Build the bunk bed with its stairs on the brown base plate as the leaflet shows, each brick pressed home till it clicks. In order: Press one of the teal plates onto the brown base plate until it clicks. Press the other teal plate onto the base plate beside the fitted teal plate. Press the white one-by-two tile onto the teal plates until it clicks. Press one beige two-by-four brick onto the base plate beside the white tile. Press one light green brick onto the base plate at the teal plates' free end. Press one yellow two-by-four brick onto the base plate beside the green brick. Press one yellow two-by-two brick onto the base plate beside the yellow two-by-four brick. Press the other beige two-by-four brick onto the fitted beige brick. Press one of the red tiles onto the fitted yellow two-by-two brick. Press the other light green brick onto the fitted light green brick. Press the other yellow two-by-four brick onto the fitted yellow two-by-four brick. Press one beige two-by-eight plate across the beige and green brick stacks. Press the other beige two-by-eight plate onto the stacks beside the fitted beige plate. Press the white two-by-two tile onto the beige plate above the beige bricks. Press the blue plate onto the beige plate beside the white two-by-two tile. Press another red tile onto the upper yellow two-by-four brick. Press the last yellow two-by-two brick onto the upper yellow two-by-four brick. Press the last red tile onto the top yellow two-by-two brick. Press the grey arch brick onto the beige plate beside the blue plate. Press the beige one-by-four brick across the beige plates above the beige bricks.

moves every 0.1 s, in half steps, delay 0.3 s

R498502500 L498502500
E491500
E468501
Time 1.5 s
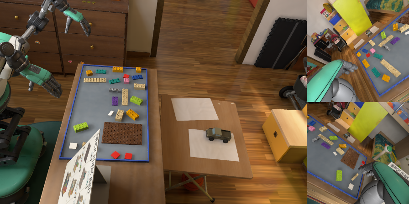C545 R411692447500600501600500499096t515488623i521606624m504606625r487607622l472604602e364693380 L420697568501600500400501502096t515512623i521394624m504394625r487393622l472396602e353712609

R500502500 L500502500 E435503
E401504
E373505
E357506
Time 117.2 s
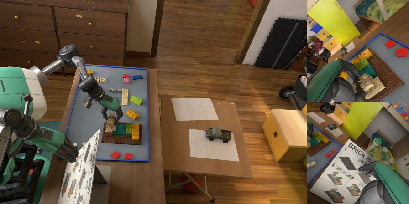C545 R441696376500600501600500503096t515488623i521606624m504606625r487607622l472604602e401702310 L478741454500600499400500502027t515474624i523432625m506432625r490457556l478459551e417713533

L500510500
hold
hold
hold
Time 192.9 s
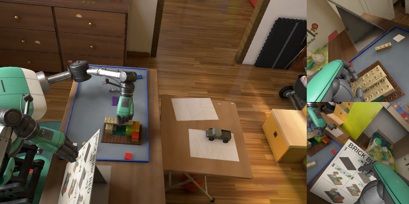C545 R441696376500600501600500503096t515488623i521606624m504606625r487607622l472604602e400702310 L491738449497600504500496600011t517472607i518437608m507455563r490458556l478459551e432724515

L499504502
hold
hold
hold
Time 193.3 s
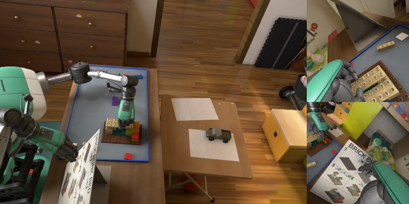C545 R441696377500600501600500503096t515488623i521606624m504606625r487607622l472604602e400702310 L491742447497600503500497600011t517472607i518437608m507455563r490458556l478459551e433725514

L498510499501500498500
L498518496502500497500
L497518498
L499514502
L500510504
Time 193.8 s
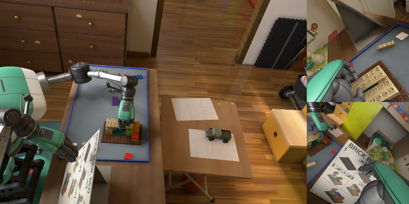C545 R441696377500600501600500503096t515488623i521606624m504606625r487607622l472604602e400702310 L491742447498600504500496600011t517472607i518437608m507455563r490458556l478459551e433725515

L499506506
L499506506
L501508503
hold
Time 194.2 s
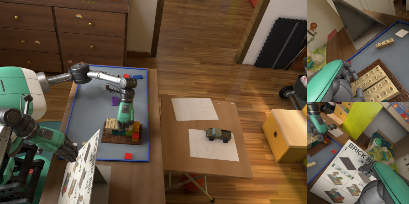C545 R441696377500600501600500503096t515488623i521606624m504606625r487607622l472604602e400702310 L491745447499600504500496600011t517472607i518437608m507455563r490458556l478459551e432727516

L501506498
hold
Lt500492495i501508497r500499500
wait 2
Lt500496498i501504499
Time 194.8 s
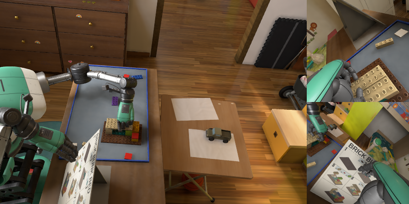C545 R440696377501600501600499503096t515488623i521606624m504606625r487607622l472604602e400702310 L491745448499600504500496600011t517472607i518437608m507455563r490458556l478459551e432727516

L500502500t500500501i500501500r500501500
Lt500501500i500499500
Lt500502500i500498500
L498494499t500503500i500497500
L498486499t500496499i500503500m500502512r500502510l501502508
L493486500495502497500t500494499i500505500
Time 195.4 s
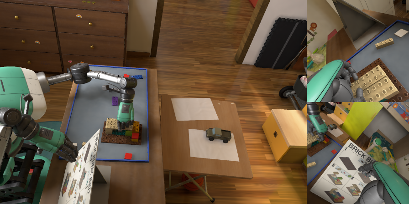C545 R441696376500600501600500503096t515488623i521606624m504606625r487607622l472604602e400702310 L491745448499600504500496600011t517472607i518436608m507455563r490458556l478459551e432727516

L487494502490502496500
Lt500497500i501505500
L496502502
Lt500498500
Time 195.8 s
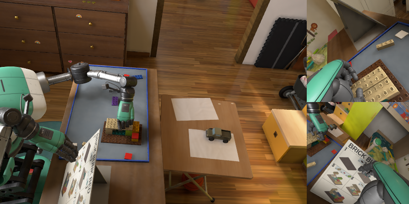C545 R441696376500600501600499503096t515488623i521606624m504606625r487607622l472604602e400702310 L491743447499600503501497600008t517470607i518438608m507457572r490460564l479461558e432726516

Lt500497500i500505500
Lt500497500i500505500
Lt500497500i500505500
L498502499t500497500i500504500
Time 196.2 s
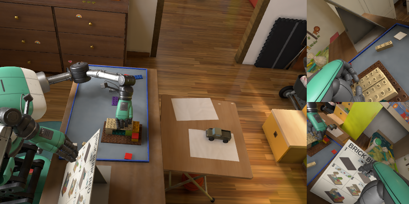C545 R441696376500600501600500503096t515488623i521606624m504606625r487607622l472604602e400702310 L490743448500600500501500600002t517467607i519442608m507457574r490460566l479461559e431728518

Lt500497500
Lt500497499
L499508502496500500500t500496499i500501499
L499520502487500499500t500495500
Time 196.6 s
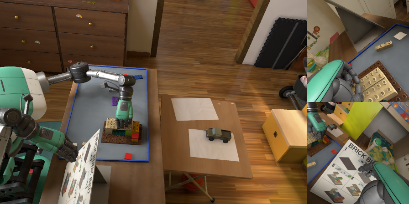C545 R441696377500600501600500503096t515488623i521606624m504606625r487607622l472604602e400702310 L490743448500600500501500600000t517463607i519448608m507457574r490460566l479461559e431728518

L501528503485500498500t500500499e489518519
L501532503491500499500t501499498i501503498m500500498r500500498l500500499e492512514
L501538503t501496497i501506497m500500497r500500497l500500498
L500542504t502489495i502511494m500500497r500500497l500500497
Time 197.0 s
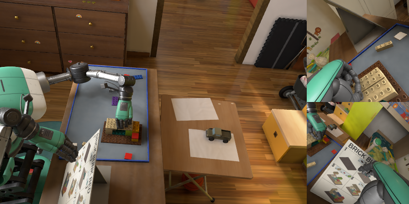C545 R441696376500600501600499503096t515488623i521606624m504606625r487607622l472604602e400702310 L490744448500600496501504600000t517460607i519448608m507457574r490460566l479461559e430730519

L501540503506500501500t503483491i503516490m500500497r500500497
L502540501515500502500m500500497r500500497l501499498
L502540501523500505500m500500497r500500497l501499498
L500540500526500504500m500500497r500500497l501499498
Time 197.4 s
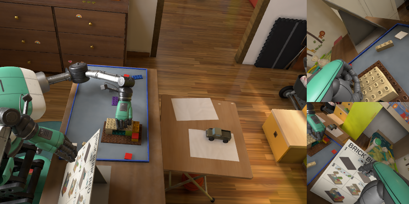C545 R440696376501600501600499503096t515488623i521606624m504606625r487607622l472604602e400702310 L490746448501600491501509600000t517460604i520449605m507457572r490460563l479461557e429731522

L500528500521500504500t503486493i503513493r500500499l500500499
L500508500t501495498i500503499m499500502r500500502l501500501
L502492501502502501500t501505502i499491502m499500505r500500504l500500503
L501480503491500499500t501510504i498487503l500500503
